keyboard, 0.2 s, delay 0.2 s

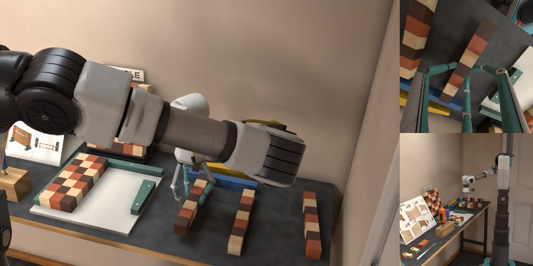R -12 820 965, 0 100 0, -95 0 30, 30, tips 0 -32 201, 14 9 200, -13 10 199. Base. Camera 878, 1 53 85, 100 -2 0

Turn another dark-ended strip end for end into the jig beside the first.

> a29 r3 w8 e22 x15
